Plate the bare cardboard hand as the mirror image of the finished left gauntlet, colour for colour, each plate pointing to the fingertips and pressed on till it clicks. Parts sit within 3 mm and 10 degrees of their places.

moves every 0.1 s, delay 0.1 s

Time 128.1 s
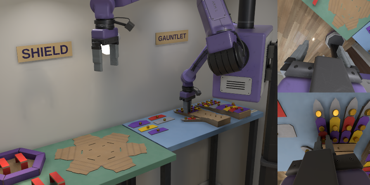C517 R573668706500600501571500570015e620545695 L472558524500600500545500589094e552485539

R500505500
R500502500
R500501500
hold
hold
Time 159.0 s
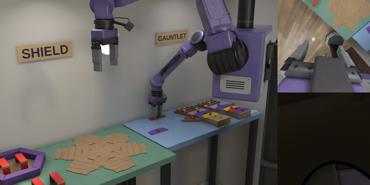C517 R528671700500600500581500558030e585557683 L471559525500600500545500589094e552485539

R500501500
hold
R500498500
R501488499
R504474499e512479509
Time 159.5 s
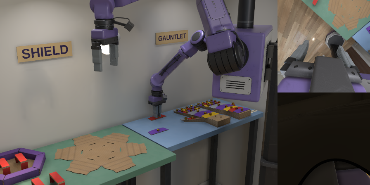C517 R528670700500600500581500558014e585557683 L471559525500600500545500589094e552485539

R515460496
R530452492
R546457486500500500500
R559467482
R568482479e553465513
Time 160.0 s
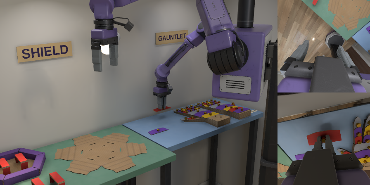C517 R539655697499600501581500558014e597540689 L471559525500600500545500589094e552484539

R572491477e556475511
R574498476
R574500476
R574500475e557488502
R574500475e558491499
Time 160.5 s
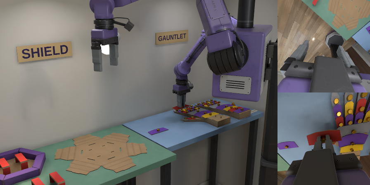C517 R567653690499600501581500558014e619531693 L471559525500600500545500589094e552484539

R574500475e555489495
R574501475e544484491
R574503475e531479489
R572505476e517476489
R562507480e508482492
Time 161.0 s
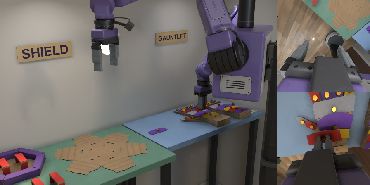C517 R593653682499600500581500558014e634527692 L472558525500600500545500589094e552484539

R548509484e506491495
R530508490
R516505495
hold
hold
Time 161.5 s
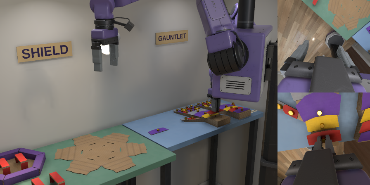C517 R608656678500600500581500558014e637523690 L472559525500600500545500589094e552485539

hold
hold
R500508500
R500516500
R499520500
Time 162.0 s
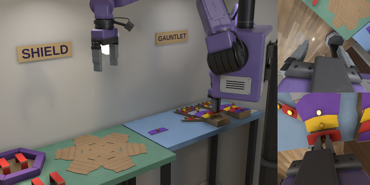C517 R608658678500600500581500558014e638525690 L471559525500600500545500589094e552485539

R499518500
R500514501
R500511500
R500511500
R500510500
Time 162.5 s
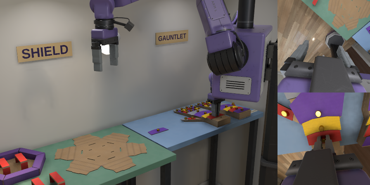C517 R608663678500600500581500558015e641532692 L471559525500600500545500589094e552485539

R500510500
hold
R500504500
R500501500
R500500500
hold
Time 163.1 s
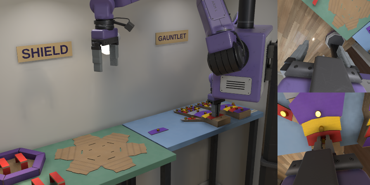C517 R608664678500600500581500558015e641533692 L471559525500600500545500589094e552485539

hold
hold
R500500500500500500510
R500500500500500500508
hold
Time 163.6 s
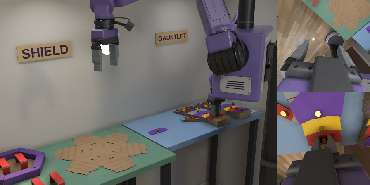C517 R608664678500600500581500558023e641533692 L471559525500600500545500589094e552485539

hold
R500498500
R497488499
R491477497500500500507
R473471492
R454473486500501500500
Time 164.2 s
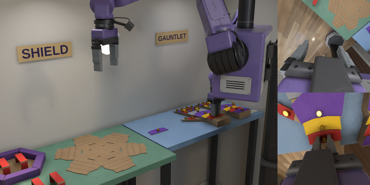C517 R607660678500600500581500558030e638527691 L472558525500600500545500589094e552485539

R438481480
R430489478
R427494478e465530512
R426497478e442519508
R425499476e423506501
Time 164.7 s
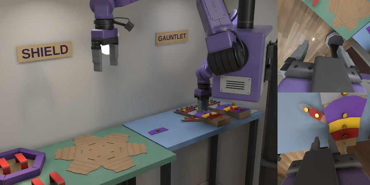C517 R583653670501600501582499558030e628534694 L472558525500600500545500589094e552485539

R423500473e419503494
R422501472499501501500e421503487
R422501473e425505481
R423501474e431508477
R424502475e438510475
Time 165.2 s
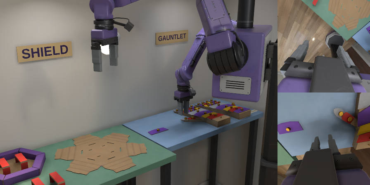C517 R554653660501600501582499557030e597535688 L471559525500600500545500589094e552484539

R425510475e442520473
R430519477
R445527481
R462530487
R479523494500501501500
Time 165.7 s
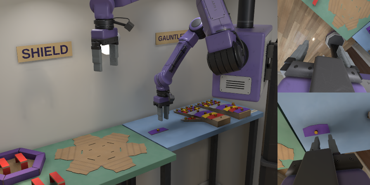C517 R529659651501600500583499556030e578545678 L471559525500600500545500589094e552484539

R490514498
hold
hold
hold
R500500501
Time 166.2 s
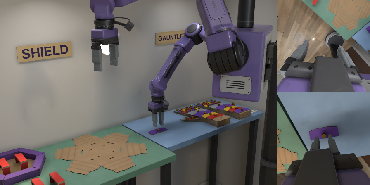C517 R525664649501600500583500556030e575547676 L471559525500600500545500589094e552484539

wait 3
R500500501
R500500501
hold
hold
R501513500
R501525499e496519496
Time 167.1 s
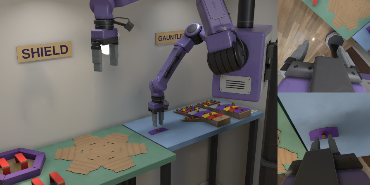C517 R525664650500600500583500556030e575548676 L471559525500600500545500589094e552484539

R501526499
R500518499
hold
hold
hold
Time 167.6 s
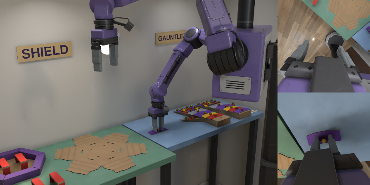C517 R525671650500600500583500556030e574553674 L471559525500600500545500589094e552485539

R501500500500499501480
hold
R500500500500500500500
hold
R500498500
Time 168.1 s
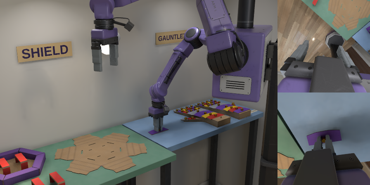C517 R525671650500600500583500556014e574553674 L471559525500600500545500589094e552485539

R501488500
R504474500
R514460503e517469514
R527452505e527460519
R543455509500499500500e540460525
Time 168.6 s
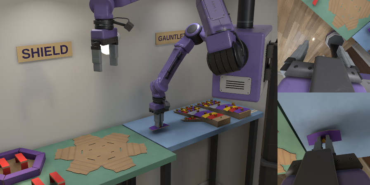C517 R528661650500600500583500556014e578545678 L471559525500600500545500589094e552485539

R556464511e546464525
R566478513e551474525
R570489513e551482522
R572496513e555489521
R573499513500499499500e561494520
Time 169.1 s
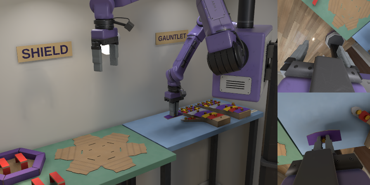C517 R552652656499600500582501557014e597534688 L471559525500600500545500589094e552484539

R573500514
R574501514
R574501514
R574501513
R573500511
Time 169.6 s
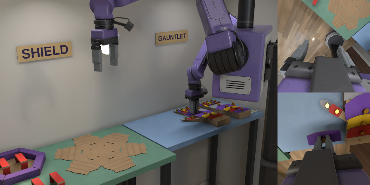C517 R580652663499600500582501557014e626533694 L471559525500600500545500589094e552485539

R572501510500499499500
R572502511
R571504512e504461486
R562507512e501472490
R549509509
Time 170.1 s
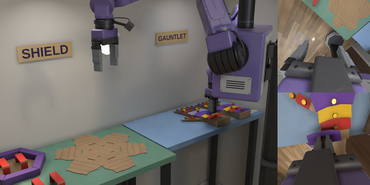C517 R606653668499600500581500558014e637523690 L471559525500600500545500589094e552484539

R531507506
hold
hold
hold
hold
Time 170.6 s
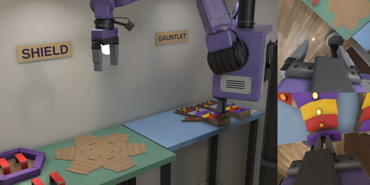C517 R614655670500600500581500558014e639522689 L472559525500600500545500589094e552484539

hold
hold
hold
R500509501
R499517501
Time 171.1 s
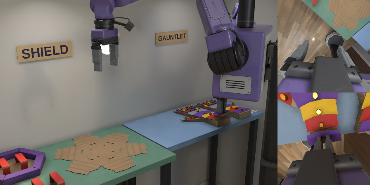C517 R614655670500600500581500558014e639522689 L471559525500600500545500589094e552484539

R499521501500501500500
R499519501
R500515501
R500512500
R500510500
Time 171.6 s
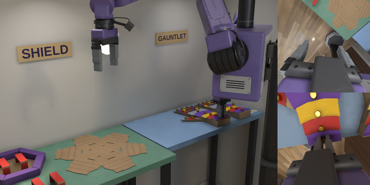C517 R614662670500600500582500557015e642531691 L472558525500600500545500589094e552484539

R500510500
R500511500
R500509500
R500505500
R500502500
R500501500
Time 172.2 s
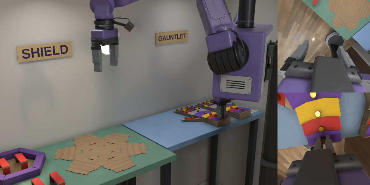C517 R614663670500600501582500557014e642532692 L472559524500600500545500589094e552484539

hold
hold
hold
R500500500
hold
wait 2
